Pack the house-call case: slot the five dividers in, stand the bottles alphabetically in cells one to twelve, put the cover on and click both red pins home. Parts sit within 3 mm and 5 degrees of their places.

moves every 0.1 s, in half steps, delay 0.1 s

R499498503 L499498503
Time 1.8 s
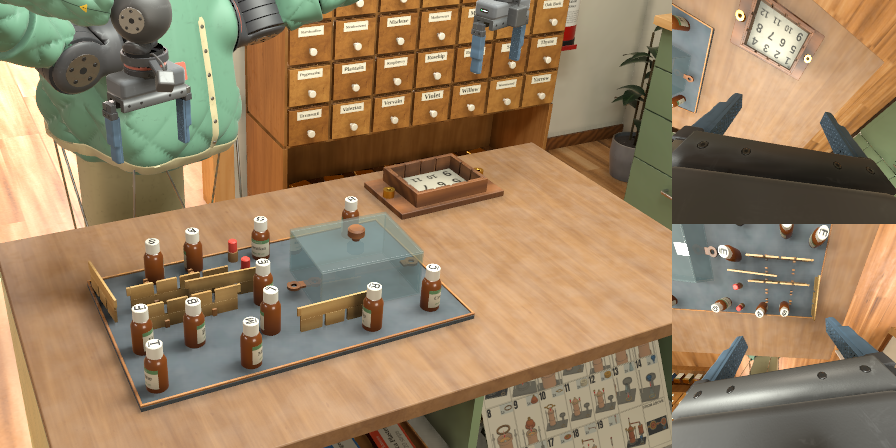C530 R429647562500600500428500431110e306570587 L577640659500600500572500569110e575604784

B503499494
B509495479
B516491462
B521489452
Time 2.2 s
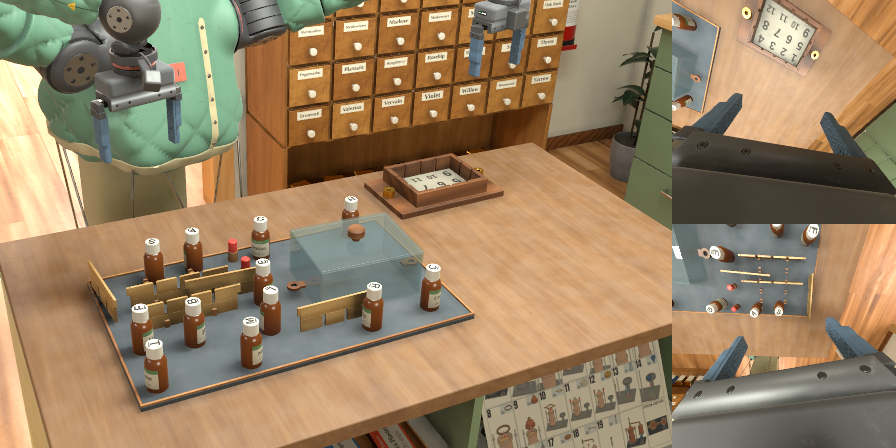C530 R420646558500600500424499435110e299569589 L574640644500600499576501565110e579605768

R494504492 B520489455
B515491465
B507496483
hold
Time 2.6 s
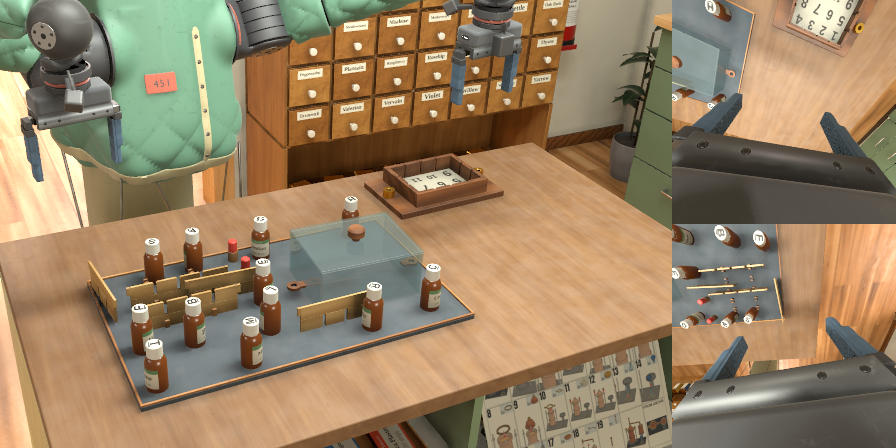C530 R403648546500600501418501443110e285570592 L564641617500600501582499557110e583604743

hold
hold
L498502490
hold
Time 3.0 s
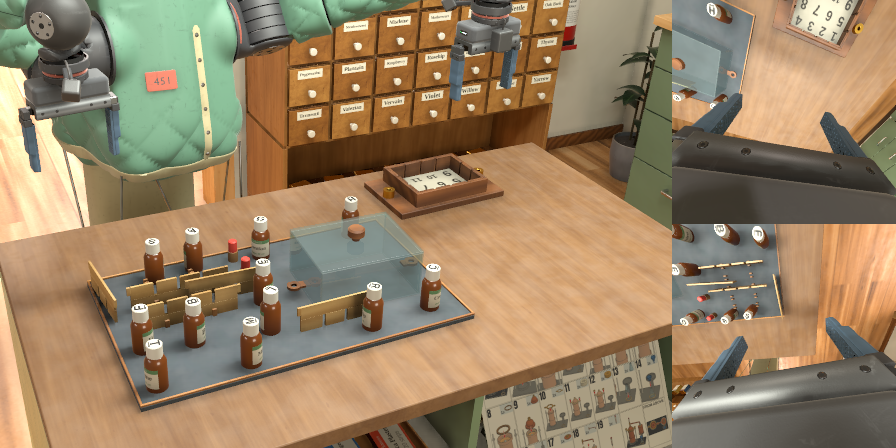C530 R403646548500600500418500443110e286570592 L565640619500600500582500557110e583604743

hold
hold
hold
hold
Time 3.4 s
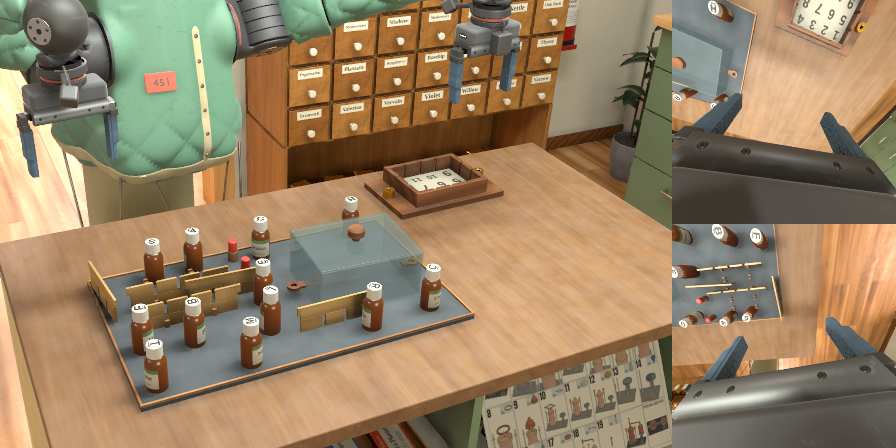C530 R403647548500600500418500443110e286570592 L564640619500600500582500557110e582604743

R492498497 L491498495500496500460
R483500488 L478500486500492500460
R469498482 L464498480500490500460
R460498477 L455496475500486500460
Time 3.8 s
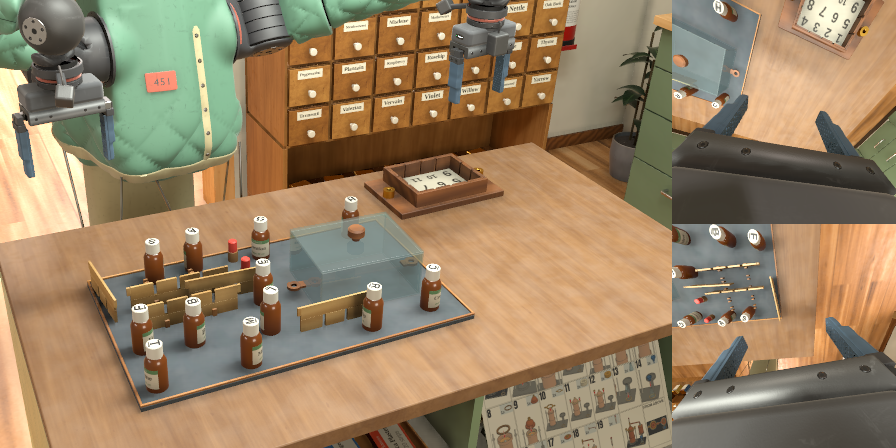C530 R401647546500600500418500443110e284571592 L562640617500600500580500560085e582604741

R451496472 L445496469500482500460e489480450
R447496468 L439496465500480500471e487476444
R435496460 L428496457500476500500e483476431
R424498452 L415498447500472500500e478474422
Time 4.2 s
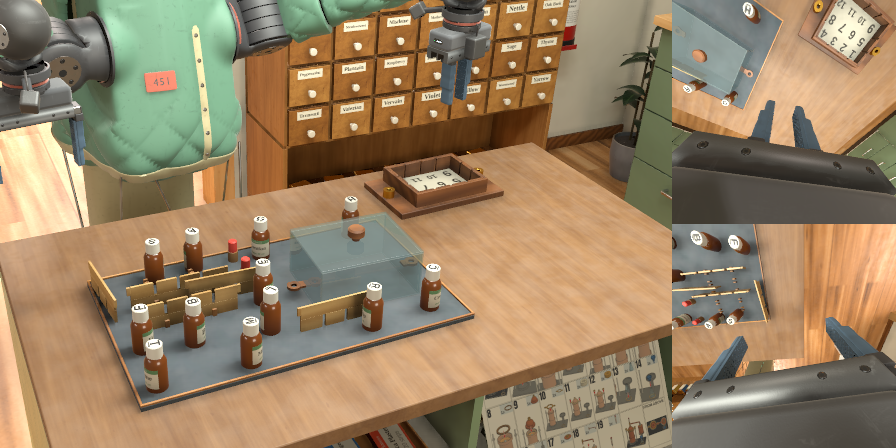C530 R390647539500600500418500443110e277577593 L550640610500600501571500570027e580600733

R417498447 L408498442500468500500e473472415
R417498447 L407496445498468501500e469470417
R419498450 L410498446498470501500e467472416
R423494455 L411496447498470501500e463474413
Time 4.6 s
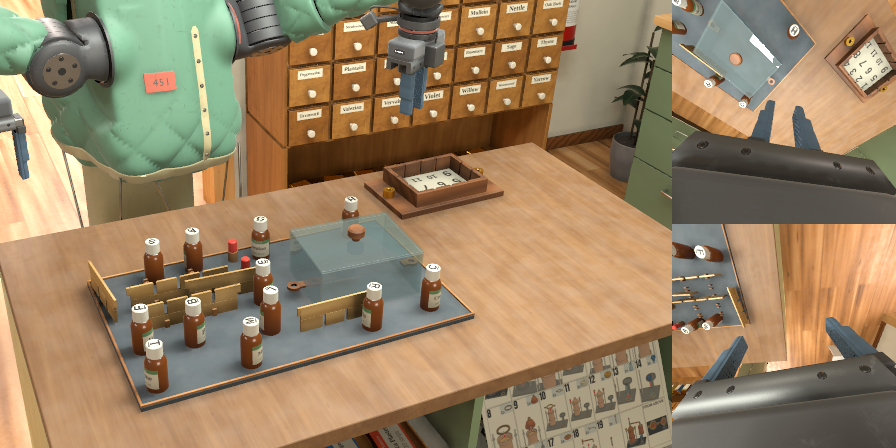C530 R372647527501600501418501443110e266588595 L530640597500600501553500585027e575593718

R435494460 L412496446500468500500e459474413
R444496467 L412498445500468500500e452474410
R454496473 L412498445498470501500e450476413
R459496475 L410498446498470501500e445478413
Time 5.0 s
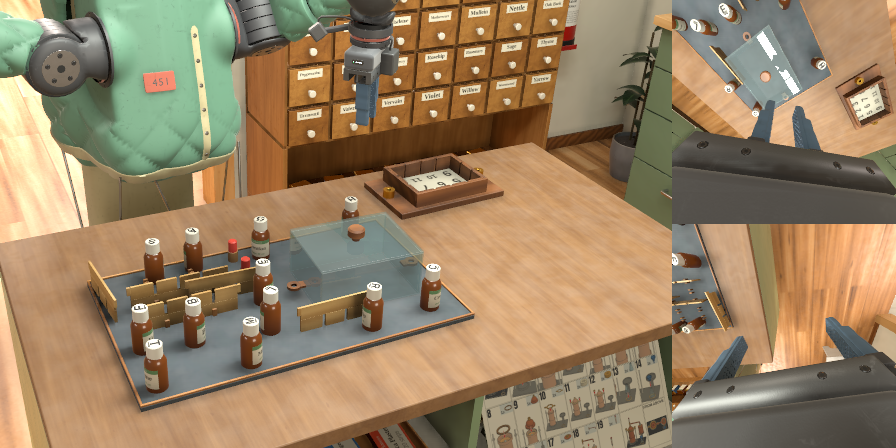C530 R357647517500600500418501443110e258598597 L508640583500600501529499596027e563584697

R470496483 L407496445498468501500e440478411
R480496490 L410500446500468500500e438482412
R489494496 L412502445500470500500e436486413
L412504446498470501500e433490415
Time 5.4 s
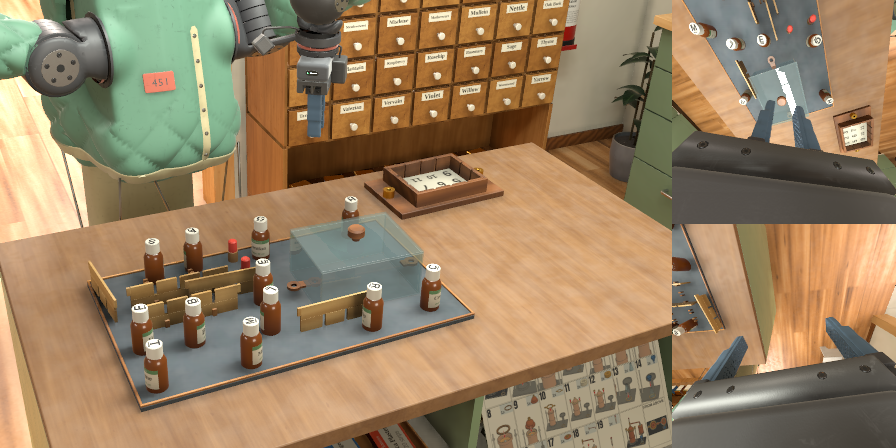C530 R352647514500600500418500443110e257600597 L488641570500600501505499600027e550578680

L412508446497468499500e430492418
L411512447498468501500e427498417
R500496504 L411518447500470500500e425502416
L416528449500472500500e425510418
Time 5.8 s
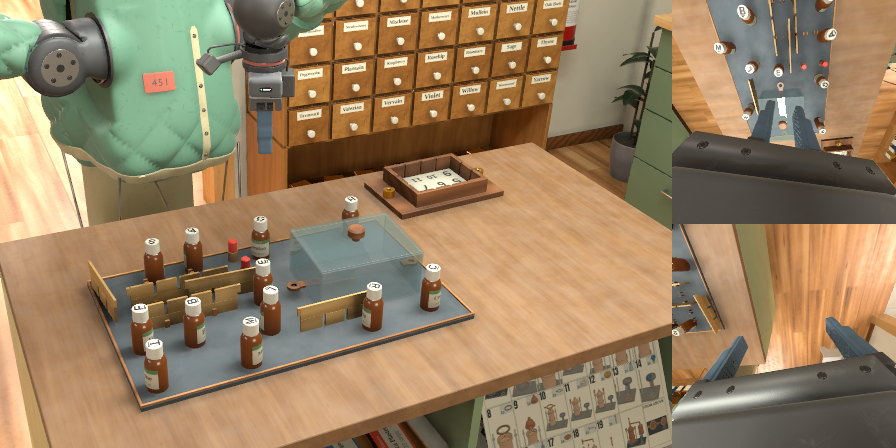C530 R352647514500600500418500443110e257600597 L469644557500600501482499598027e535576665

L421538451498474501500e430516423
L428550457498476501500e435524429
L441558464498478501500e445530435
L449568471498482501500e453538438
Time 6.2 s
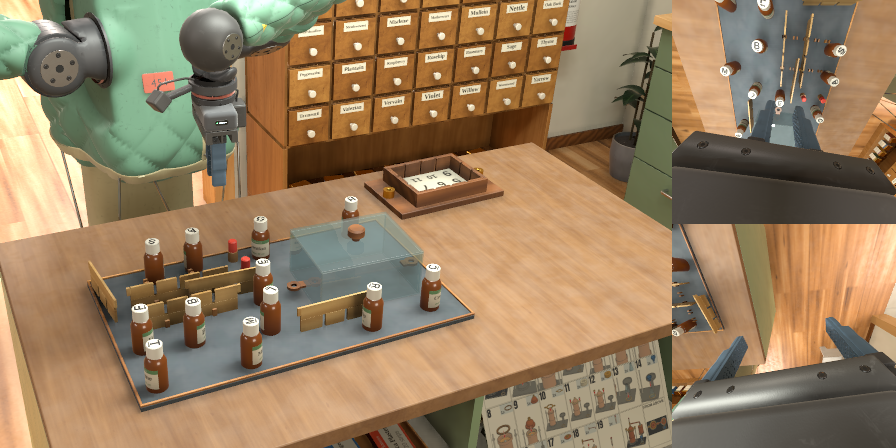C530 R352647514500600500418500443110e257600597 L454653548500600501466499594027e525577655

L458578478497486499500e459542442
L467588482497488499500e465548446
L479580488498492501500e477546456
L486576493500496500500e483548459
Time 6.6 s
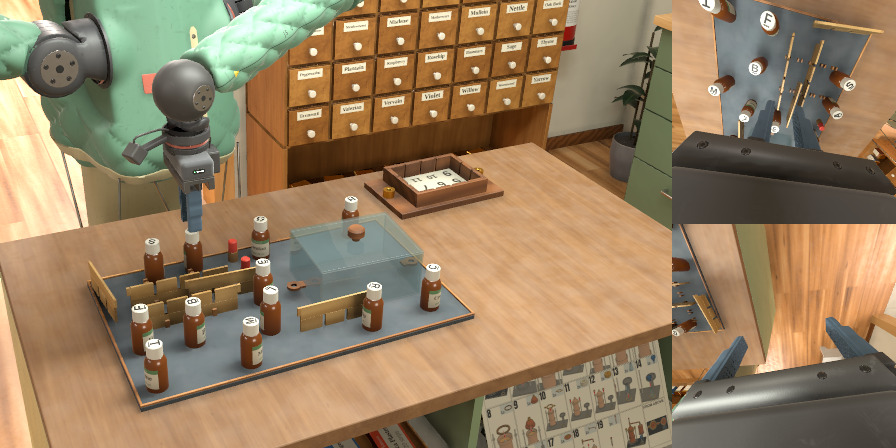C530 R352647514500600500418500443110e257600597 L445673542500600500456500590027e517585644

L495564498500498500500e488544466
L496554502e492538473
L500542504e494532478
L500532504e493530481
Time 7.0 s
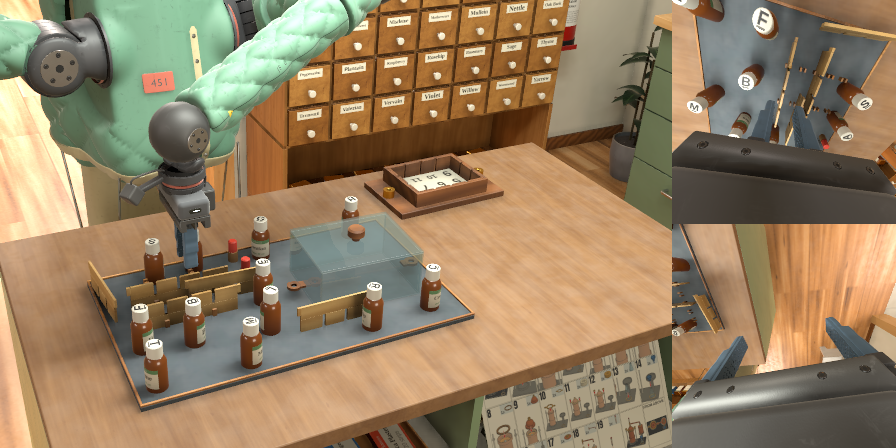C530 R352647514500600500418500443110e257600597 L444686542500600500455500589027e516591640

L502520504e494526483
L501510502e493520486
hold
hold
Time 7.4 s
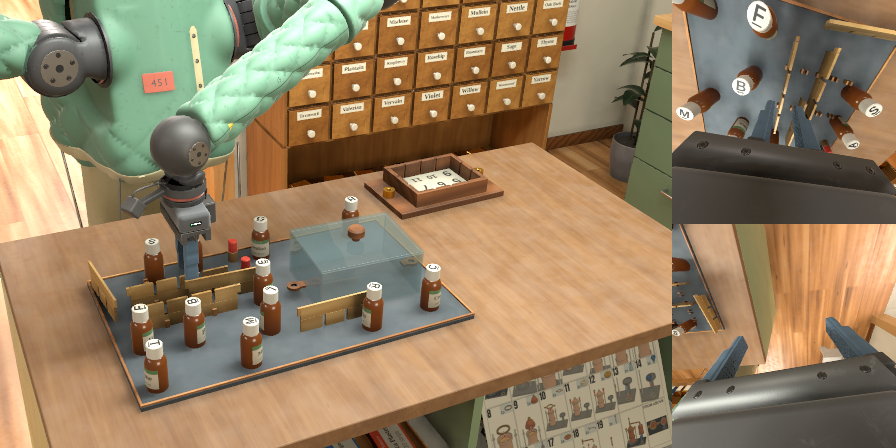C530 R352647514500600500418500443110e257600597 L444690542500600500455500589027e516592639

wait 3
R500494504 L502494504
R499492507 L501494506
L501494506
hold
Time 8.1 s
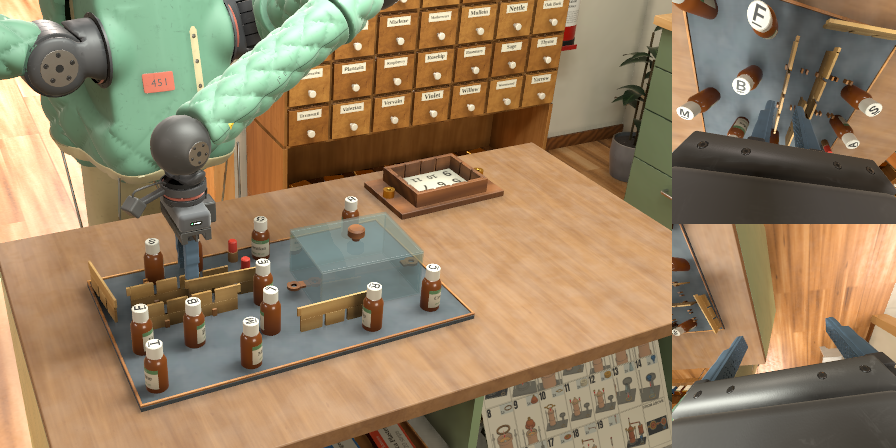C530 R352647514500600500418500443110e257600598 L444689542500600500455500589027e516592639

hold
hold
L501512502
L500528500
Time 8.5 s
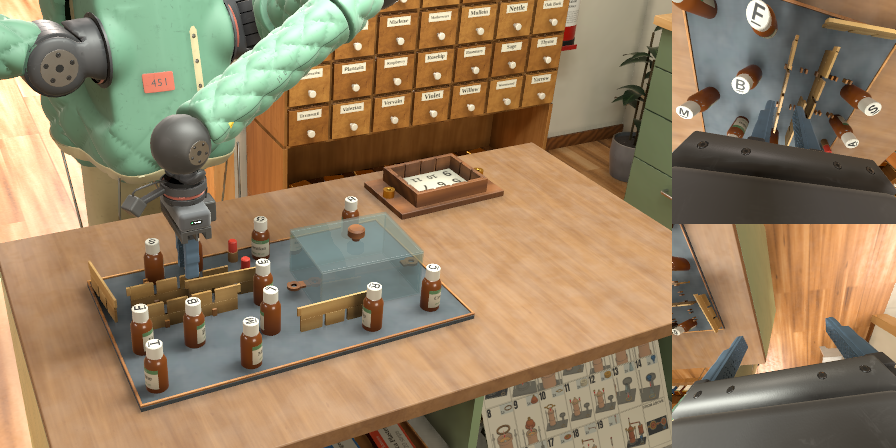C530 R352646515500600500418500443110e257600598 L445690542500600500455500589027e516593639

L500548500
L500558500e490542474
L499562503e488542475
L499554503e489540477
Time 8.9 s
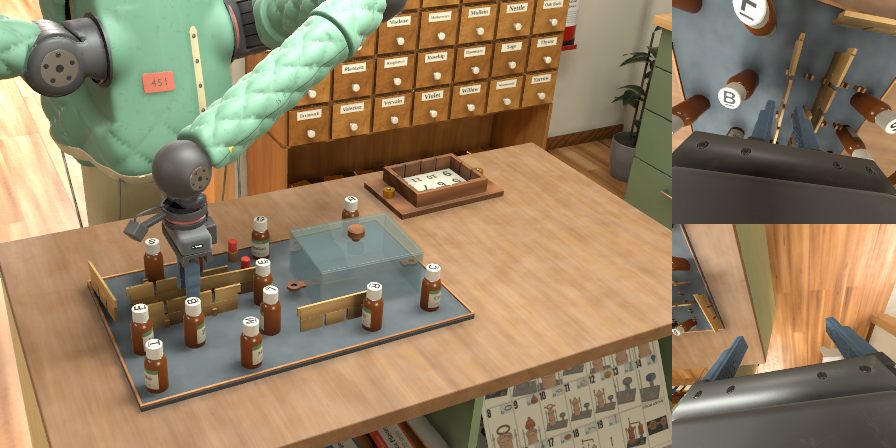C530 R352647514500600500418500443110e257600598 L444702542500600500455500589027e516599636

L500538504
L500520504
L501504502
L501498502
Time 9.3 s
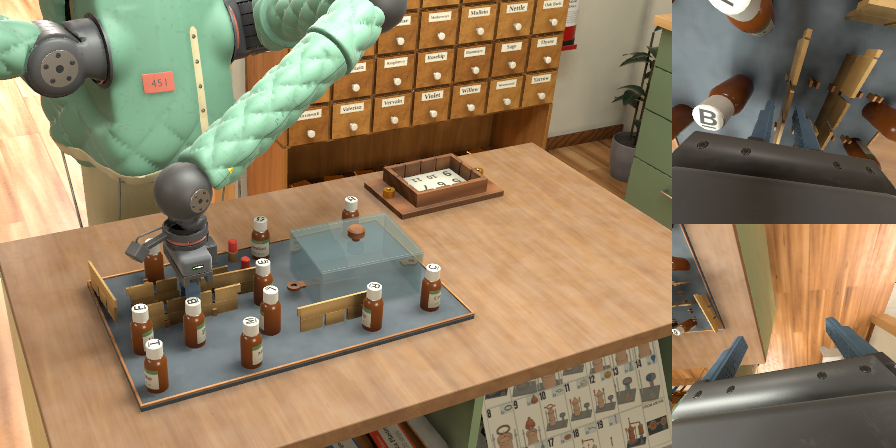C530 R352646515500600500418500443110e257600598 L444708542500600500455500589027e516602634

L501496502500500500474
hold
hold
hold
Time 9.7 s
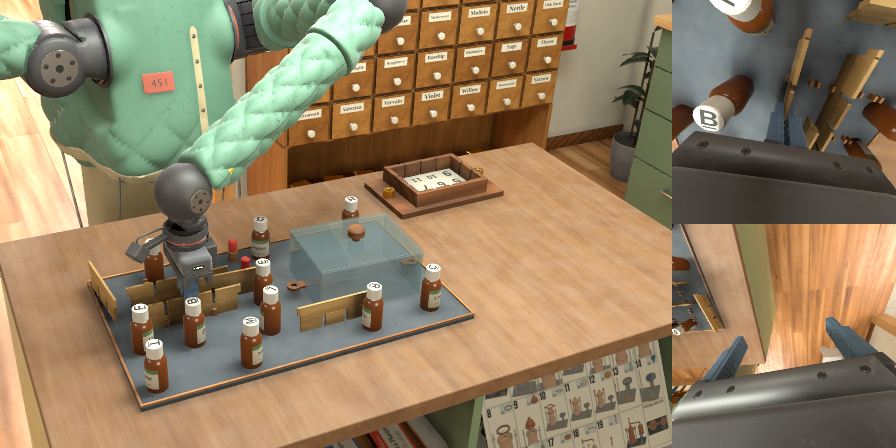C530 R352647514500600500418500443110e257600598 L444708542500600501455500589004e516602634

hold
hold
L499486503
L499474503
L502458504
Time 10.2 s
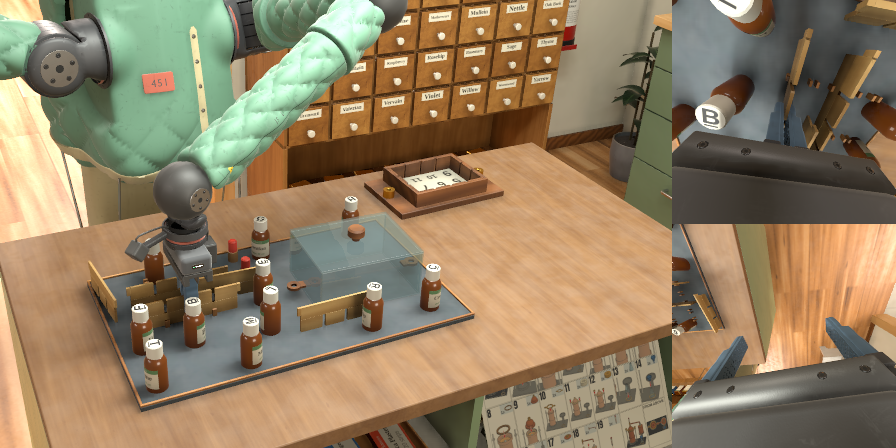C530 R352647514500600500418500443110e257600598 L444707542500600501455500589004e516602634

L503448507
L510440513e501478511
L517436521
L527428529
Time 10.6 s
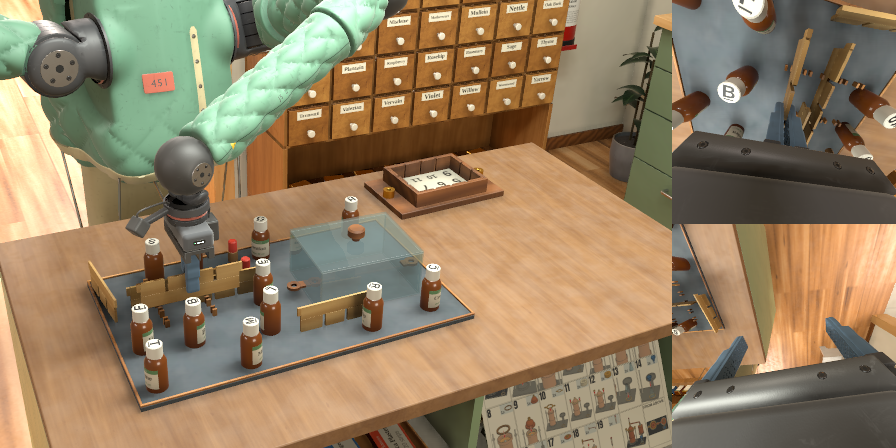C530 R352646514500600500418500443110e257600598 L446694544500600500455500589004e518594639

L533424537
L542428546e531466541
L548438555
L557450564502498499500
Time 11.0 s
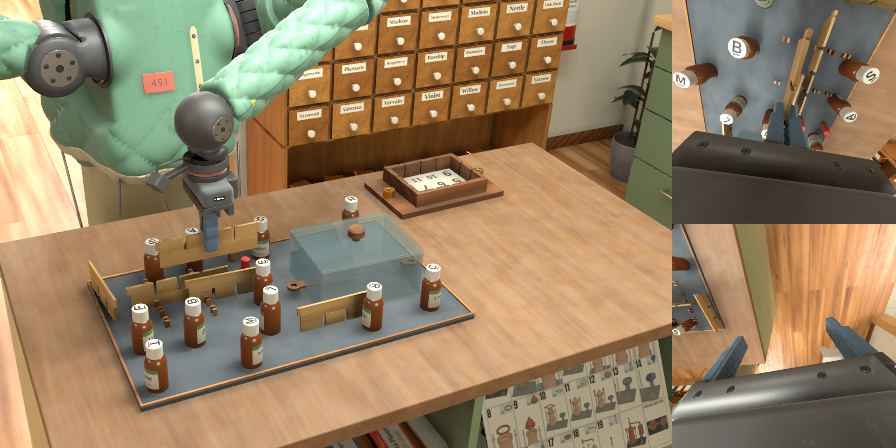C530 R352646515500600500418500443110e257600598 L455680553500600500455500589004e526585651

L566462573
L573474578e555482565
L574482580
L573488583501500497500
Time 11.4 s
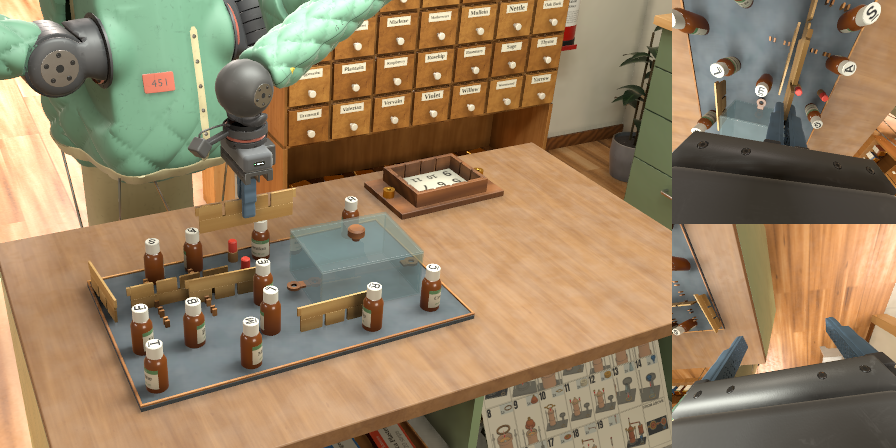C530 R352646515500600500418500443110e257600598 L470674569500600500454500589004e540579667

L572494581
L574498580e552500568
L575498582e551500573
L575496582502498499500e549504574
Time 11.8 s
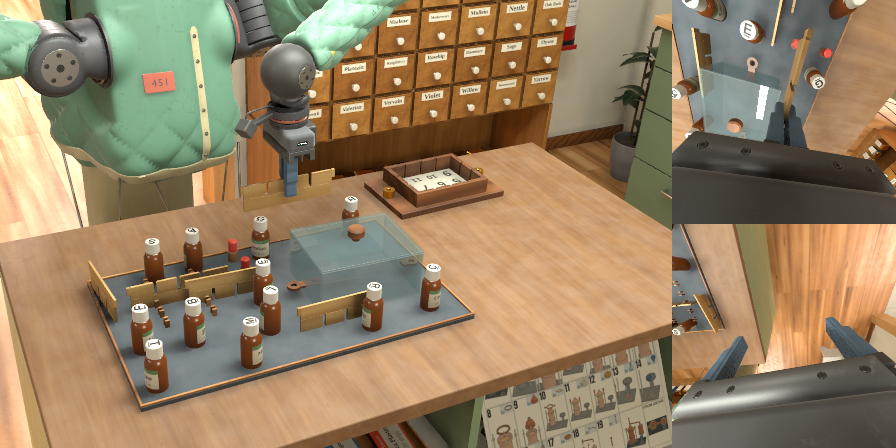C530 R352646515500600500418500443110e257600598 L485674586501600501454500589004e552577685

L575498584e550510578
L575498584e548512581
L575496582501500497500e543514581
L575496582e542518584
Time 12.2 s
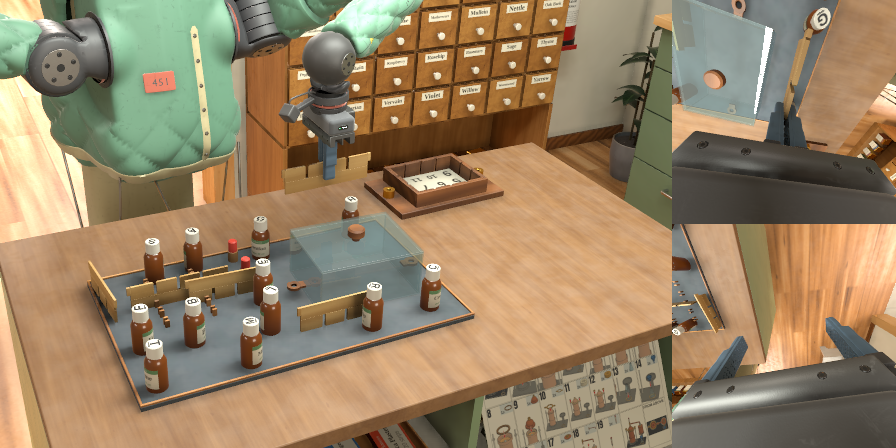C530 R352646515500600500418500443110e257600598 L500674601502600501454500589004e561578701

L572498581e539520586
L575498582e536524589
L574500580502498499500e532526591
L572500581e530530590
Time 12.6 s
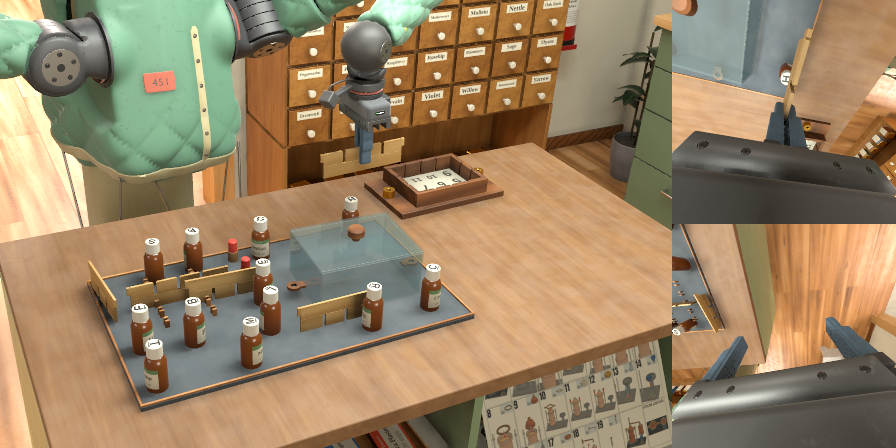C530 R352646515500600500418500443110e257601597 L518674621503600501453500588004e572584729

L575502582e529536593
L575504582501500497500e534560595
L572510581e536580594
L574516580e530580594
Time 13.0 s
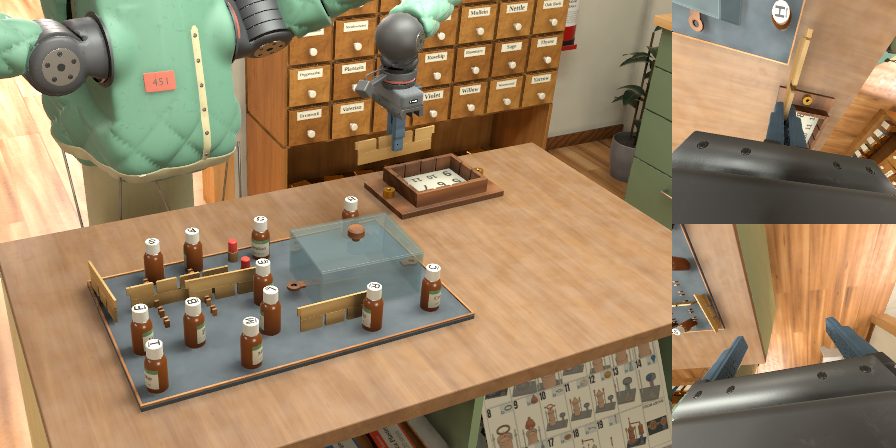C530 R352647515500600500418500443110e257601597 L534675638504600502453500588004e579597752

L570520577e524586588
L567532575e519586586
L561542568502498499500e510574573
L551542556e507568556
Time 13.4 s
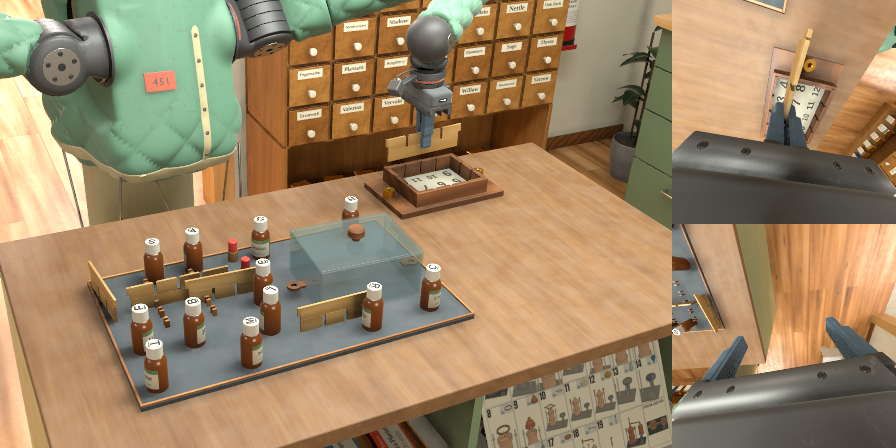C530 R352646515500600500418500443110e257601597 L548682653504600502452500588004e583614772

L542540546501500497500e505566544
L533538537e502546537
L526536532
L517534521
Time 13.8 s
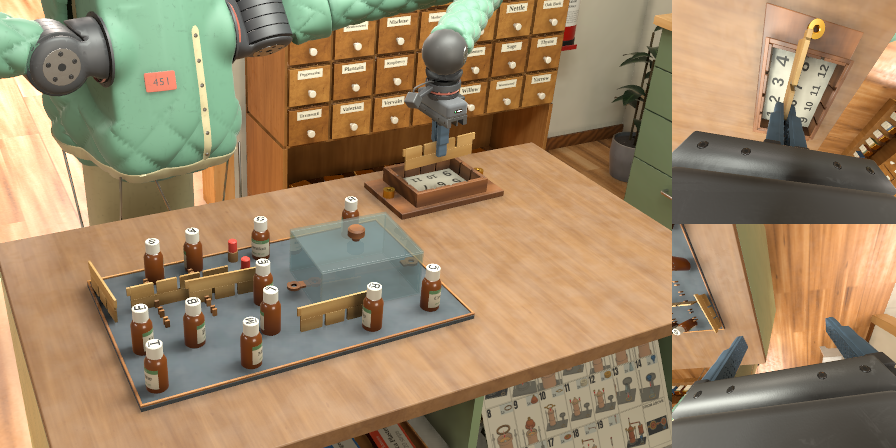C530 R352646515500600500418500443110e257601597 L556691662505600503452500588004e583625783

L508528512
L503518505
L501510502
hold
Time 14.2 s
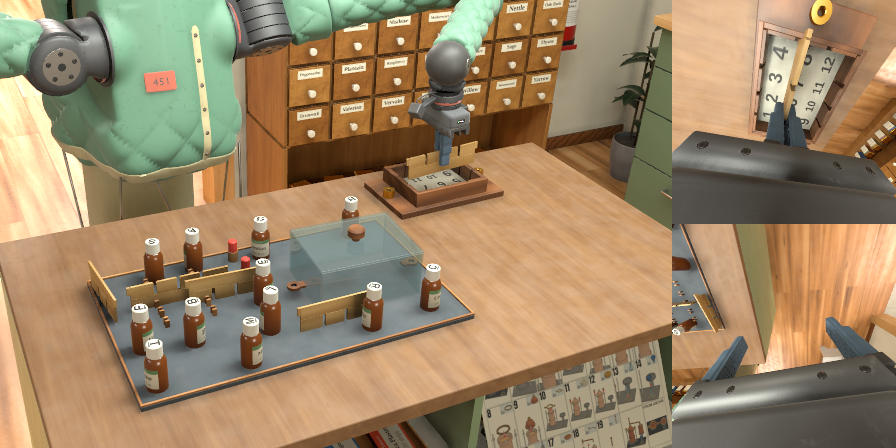C530 R352646515500600500418500443110e257601597 L557696663505600503453500588004e583628784

hold
hold
hold
L501502502
L502508499
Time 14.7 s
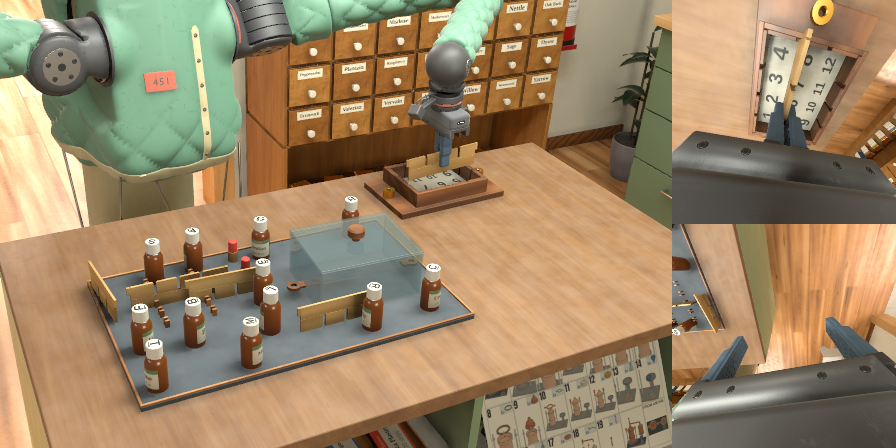C530 R352646515500600500418500443110e257601597 L557696663505600503452500588004e583628784

L502510499
L498506501
L496502502
L496502502498500501500
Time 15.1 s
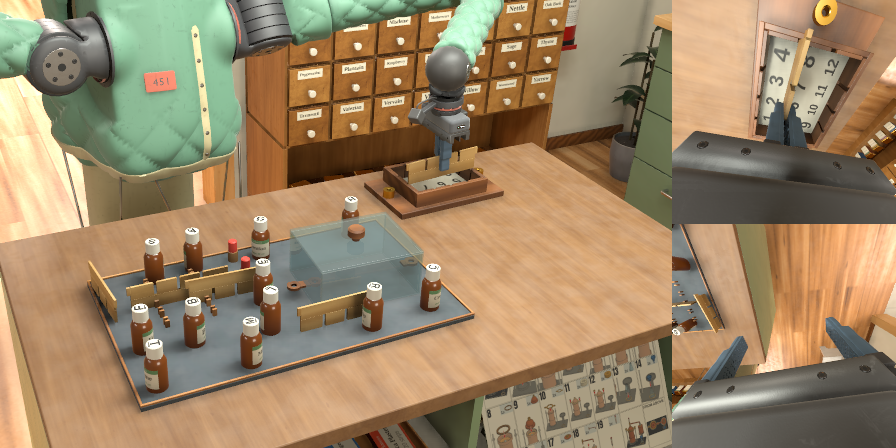C530 R352646515500600500418500443110e257601597 L557698662505600503452500588004e583628783

L498504501497500504500
L499506503498500505500
L499510503
L499510503497500504500
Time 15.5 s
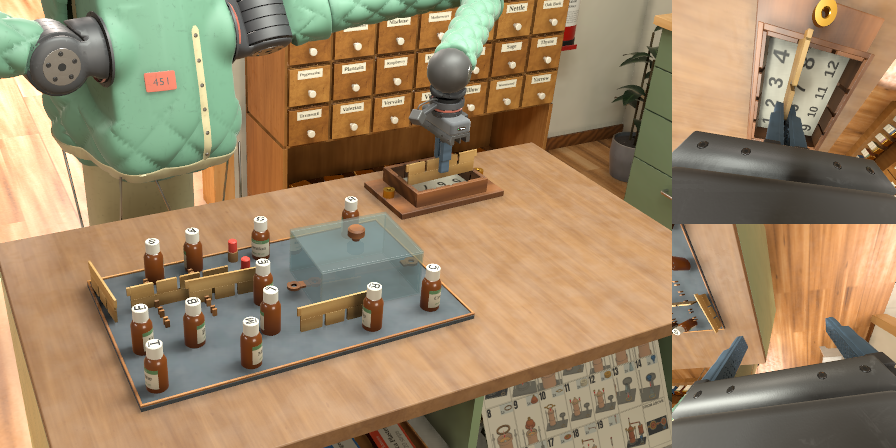C530 R352646515500600500418500443110e257601597 L557700662502600502452500588004e583629784

L501508502
L501508502499500503500e504512494
L501508502e505512491
L499510503e505512496
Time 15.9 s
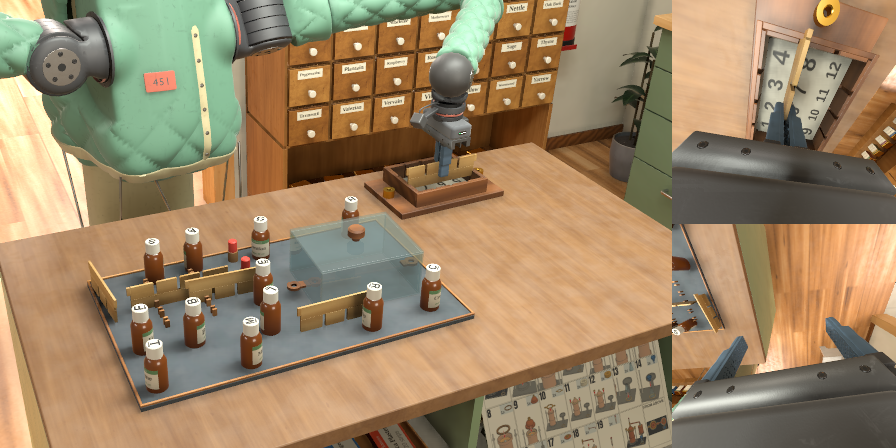C530 R352646515500600500418500443110e257601597 L557702662500600501452499588004e583631784

L499510503
L499510503
L501508502
L501508502
